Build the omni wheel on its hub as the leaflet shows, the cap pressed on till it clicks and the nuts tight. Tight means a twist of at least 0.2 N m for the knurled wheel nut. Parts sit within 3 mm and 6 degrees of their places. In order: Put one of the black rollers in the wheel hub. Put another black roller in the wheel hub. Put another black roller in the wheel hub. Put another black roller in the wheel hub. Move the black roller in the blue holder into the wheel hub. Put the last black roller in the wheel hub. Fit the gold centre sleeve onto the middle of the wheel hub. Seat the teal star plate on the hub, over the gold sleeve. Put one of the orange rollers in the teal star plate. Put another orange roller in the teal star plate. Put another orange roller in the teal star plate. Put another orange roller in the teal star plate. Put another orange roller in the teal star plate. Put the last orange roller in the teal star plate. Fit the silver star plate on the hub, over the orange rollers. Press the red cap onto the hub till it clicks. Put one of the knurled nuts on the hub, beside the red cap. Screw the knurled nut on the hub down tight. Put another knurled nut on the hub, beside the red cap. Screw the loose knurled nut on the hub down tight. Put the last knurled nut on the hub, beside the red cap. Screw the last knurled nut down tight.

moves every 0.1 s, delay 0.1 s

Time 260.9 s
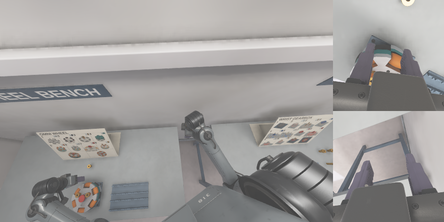C565 R526674293500600500508500600056e573648221 L351712226500600499592500538046e425645184

L496530540501496500500
L497527528501497501500
L497520517
L499511508
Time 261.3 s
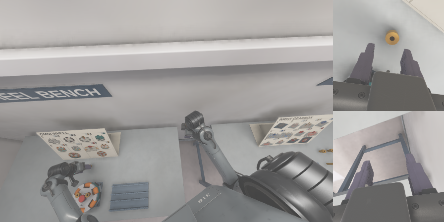C565 R526674293500600500508500600056e573648221 L350723241500600499590500543046e414640189

hold
hold
L500501499500500500500
L500501500
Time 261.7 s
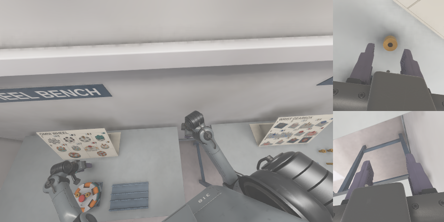C565 R526674293500600500508500600056e573648221 L350725242500600500590501543046e413639190

hold
L500501500
L501507500
L501514501501500500500
L501515501
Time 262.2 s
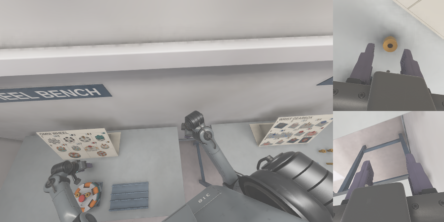C565 R526674293500600500508500600056e573648221 L350727242500600499590500543046e413639191

L501513500
L501508500
hold
hold
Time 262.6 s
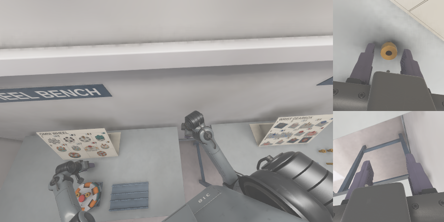C565 R526674293500600500508500600056e573648221 L350732242500600500590500543046e411638192

L500500500500500500468
hold
hold
hold
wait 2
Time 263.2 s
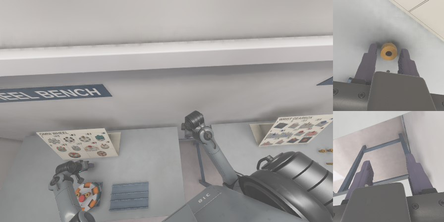C565 R526674293500600500508500600056e573648221 L350732243500600500590500543030e411638192

hold
hold
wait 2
L500489498
L501477494500500499500
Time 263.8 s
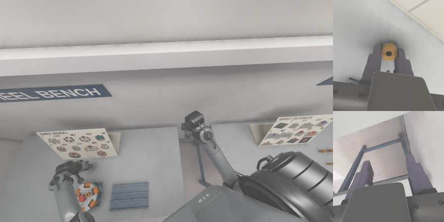C565 R526674293500600500508500600056e573648221 L350732242500600500590500543025e411638192

L504468484
L507462473
L509461465
L509464461
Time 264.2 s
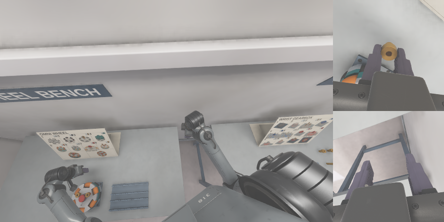C565 R526674293500600500508500600056e573648221 L352716234500600501590500543025e419643186

L510472456
L511481451
L513489447
L514495447
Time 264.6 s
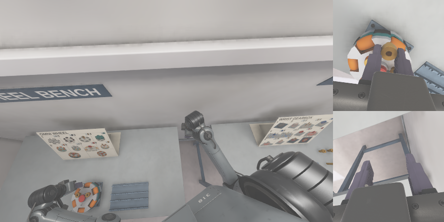C565 R526674293500600500508500600056e573648221 L356705214500600501590499543025e433647188

L514499448
L512503451
L509509465
L505514480
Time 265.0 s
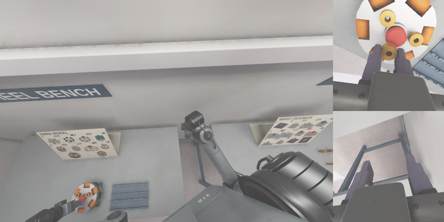C565 R526674293500600500508500600056e573648221 L362706192500600501590499543025e441649189

L502510492
hold
L500500501
hold
